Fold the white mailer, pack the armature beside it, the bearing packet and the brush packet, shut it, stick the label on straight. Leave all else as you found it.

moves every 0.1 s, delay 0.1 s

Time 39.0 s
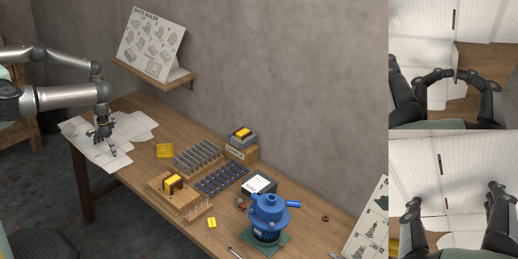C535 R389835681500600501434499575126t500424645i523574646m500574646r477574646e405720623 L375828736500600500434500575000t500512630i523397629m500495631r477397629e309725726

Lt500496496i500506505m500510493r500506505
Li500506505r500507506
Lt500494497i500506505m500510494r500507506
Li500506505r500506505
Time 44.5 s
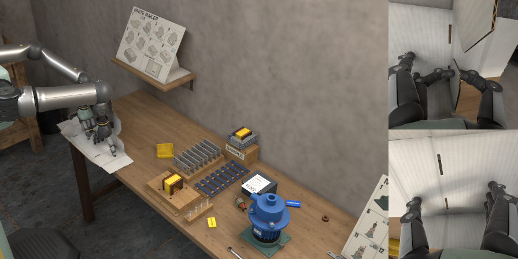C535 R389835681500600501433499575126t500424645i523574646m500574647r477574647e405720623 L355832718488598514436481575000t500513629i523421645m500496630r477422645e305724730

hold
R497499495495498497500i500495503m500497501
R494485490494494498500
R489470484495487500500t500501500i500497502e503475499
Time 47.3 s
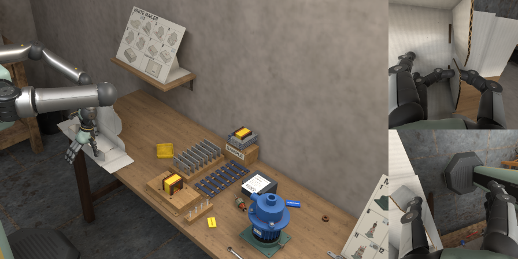C535 R369821644479596481428472436126t500425645i523574647m500573647r477574647e413711605 L356832718488598514436481574000t500513629i523422645m500496630r477422644e305724730

R482496525t500498499
R475498520
R471501512
R471504506501499500500
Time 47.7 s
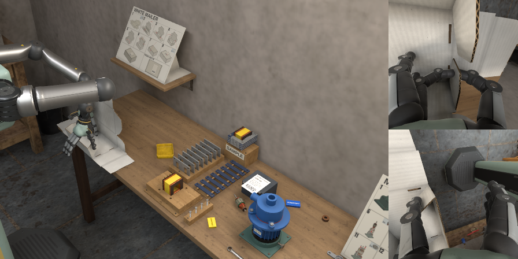C535 R363819656479596481428472436126t500424645i523574647m500573647r477574647e410712616 L356832718488598514436481574000t500513629i523422645m500496630r477422644e305724730

R476504501
R486502499
R497500499
R512497498
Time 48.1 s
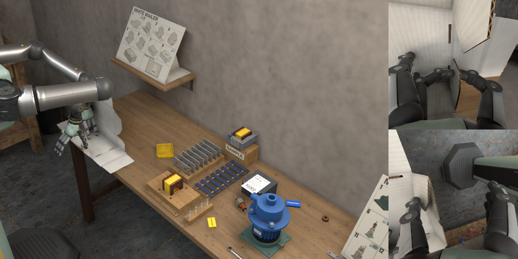C535 R353821658480596482428473436126t500423644i523574647m500573647r477574647e407715621 L356832718488598514436481574000t500513629i523421644m500496630r477421644e305724730

R526493495t500501501e507487487
R535494490501500501500e511487477
R538497486503500501500
R539502485508501503500
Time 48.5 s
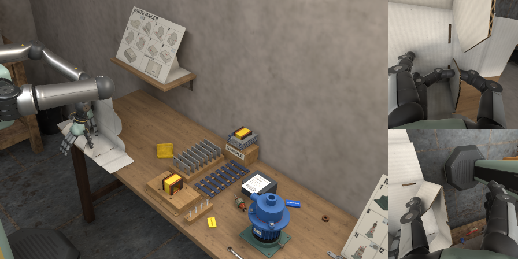C535 R363819656479596482429473435126t500423645i523574647m500573647r477574647e410711615 L356832718488598514436481574000t500513629i523421644m500496630r477421644e305724729

R542504487513501505500t500501500
R543507487516501506500
R542508489517501506500
R541507493516501506500
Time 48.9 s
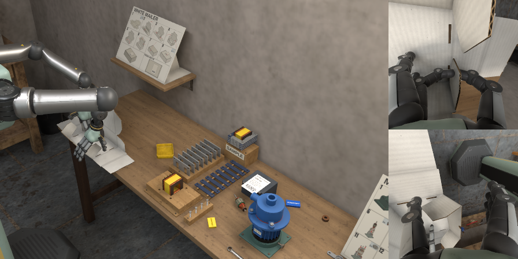C535 R381820651472596499430479432126t500425645i523574647m500573647r477574647e416711590 L356832718488598514436481574000t500513629i523421644m500496630r477421644e305724730

R540505499514501505500
R538502510510501504500
R534500521506500503500e500501513
R525499528504500501500e502500525
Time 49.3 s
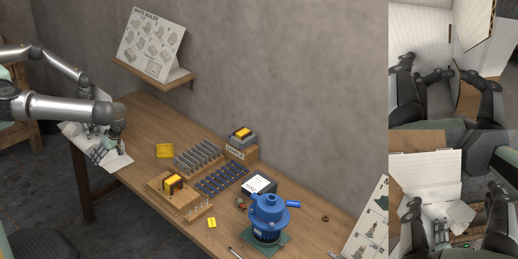C535 R399822651465592519430488430126t500425645i523574647m500573647r477574647e416713576 L356832718488598514436481574000t500513629i523422645m500496630r477422645e305724730

R518500530502501500500
R503502528
R489504523499500499500
R482504509498497496500
